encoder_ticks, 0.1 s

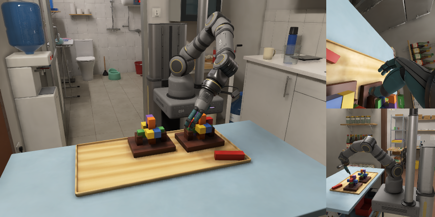R joints -40 40 -55 97 -12 42 42, 511 -138 941, -29 -27 -92, 70 -72 -1, 46, tips 12 10 105, 17 69 106, 3 69 106. Torso joints 526. Base. Camera 1185 -460 1274, -89 29 -35, 31 95 0
1598,2498,1418,3154,1913,2524,2524,46,12,10,105,17,69,106,3,69,106,526,0,0,2048

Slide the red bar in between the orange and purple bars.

1695,2401,1568,3233,1978,2294,2391,47,12,9,105,17,69,106,3,69,106,526,0,0,2048
